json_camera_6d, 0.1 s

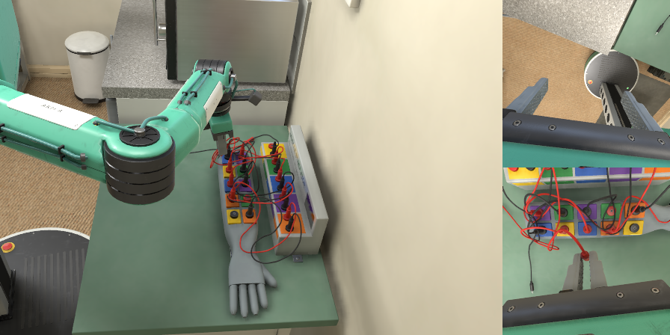R -73 -49 1145, 5 71 70, 25 67 -70, 11. L -466 -527 1291, -10 74 67, 30 66 -69, 110. Camera 931, 10 -74 -67
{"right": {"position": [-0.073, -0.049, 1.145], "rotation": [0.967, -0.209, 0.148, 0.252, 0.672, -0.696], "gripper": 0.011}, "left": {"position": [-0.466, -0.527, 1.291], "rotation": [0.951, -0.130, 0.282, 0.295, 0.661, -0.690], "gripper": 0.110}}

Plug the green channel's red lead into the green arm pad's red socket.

{"right": {"position": [-0.040, -0.032, 1.130], "rotation": [0.957, -0.291, 0.008, 0.211, 0.675, -0.707], "gripper": 0.000}, "left": {"position": [-0.466, -0.527, 1.291], "rotation": [0.950, -0.130, 0.282, 0.295, 0.661, -0.690], "gripper": 0.110}}
